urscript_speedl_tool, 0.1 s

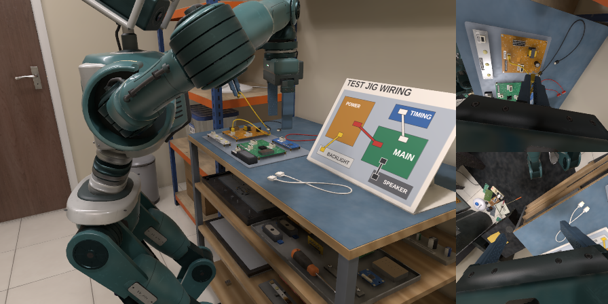R 103 172 704, 0 100 0, -11 0 99, 110. L 29 237 1410, 33 94 1, 87 -31 38, 8. Base. Camera 424, -1 33 94, 100 4 0

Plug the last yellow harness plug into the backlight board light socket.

speedl(in_tool([0.000, 0.000, 0.000, 0.00, 0.00, 0.00]), a=5) # right
rq_move(0) # right
speedl(in_tool([0.041, -0.234, 0.035, 0.37, -1.09, -0.37]), a=5) # left
rq_move(255) # left
set_base([0.000, 0.000, 0.00])
